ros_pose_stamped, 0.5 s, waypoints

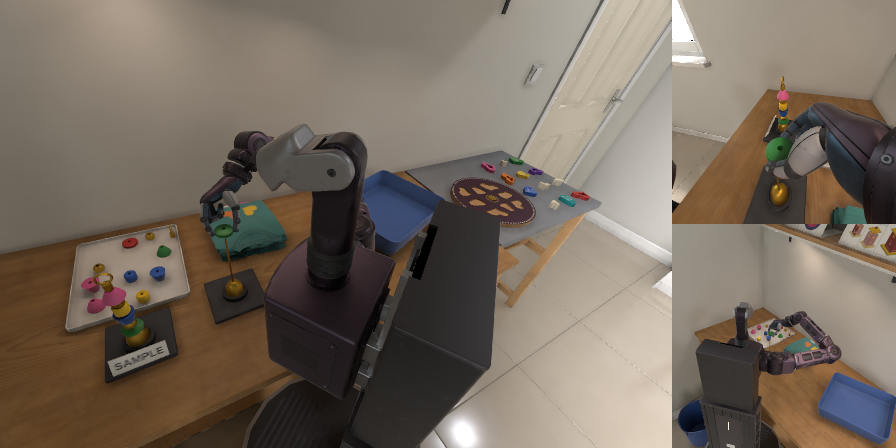R 331 -71 218, -49 43 -76, 65 76 0, 22, tips 13 14 105, 12 60 105, 5 37 56, -8 35 50, -18 34 46. Base. Camera -62 280 656, 28 -72 -63, -90 -43 10
pose: {position: {x: 0.3305, y: -0.0710, z: 0.2177}, orientation: {x: -0.326, y: -0.879, z: -0.122, w: 0.325}}
gripper: {position: 0.0217}
thumb: {thumb_x: 0.0127, thumb_y: 0.0142, thumb_z: 0.1047}
index: {index_x: 0.0122, index_y: 0.0603, index_z: 0.1049}
middle: {middle_x: 0.0054, middle_y: 0.0369, middle_z: 0.0560}
ring: {ring_x: -0.0081, ring_y: 0.0351, ring_z: 0.0497}
little: {little_x: -0.0177, little_y: 0.0338, little_z: 0.0456}
base: {forward: 0.0000, left: 0.0000, turn_left: 0.000}

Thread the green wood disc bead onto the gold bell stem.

pose: {position: {x: 0.3237, y: -0.0652, z: 0.2126}, orientation: {x: -0.326, y: -0.879, z: -0.122, w: 0.325}}
gripper: {position: 0.0065}
thumb: {thumb_x: 0.0126, thumb_y: 0.0190, thumb_z: 0.1035}
index: {index_x: 0.0127, index_y: 0.0560, index_z: 0.1041}
middle: {middle_x: 0.0054, middle_y: 0.0369, middle_z: 0.0562}
ring: {ring_x: -0.0082, ring_y: 0.0351, ring_z: 0.0496}
little: {little_x: -0.0182, little_y: 0.0340, little_z: 0.0450}
base: {forward: -0.0001, left: 0.0000, turn_left: 0.000}
